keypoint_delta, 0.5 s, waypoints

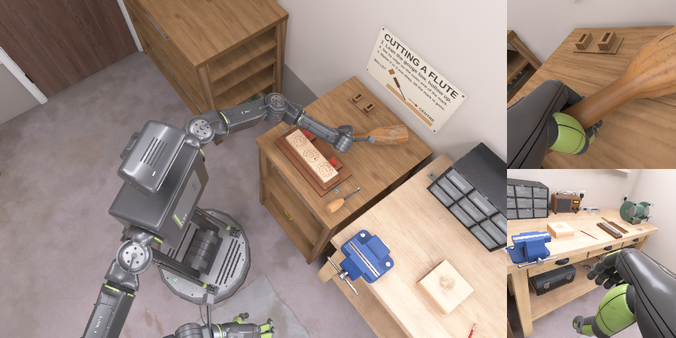R -15 1132 46, 33 87 36, 93 -23 -30, 56, tips 15 11 125, 21 82 125, 4 82 125, -12 82 122, -27 85 109. L 382 1407 770, 25 97 0, -7 2 -100, 0, tips 16 -48 120, 21 -52 124, 5 -39 118, -11 -42 119, -28 -60 108. Base. Camera 2278, -2 91 42, 100 2 0

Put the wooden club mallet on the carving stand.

R500500500504499498496501501t500500500i500500500m500500500r500500500l500500500 L503501501493501499493501499t500504500i500495499m500496500r500495500l500496500 B500500500
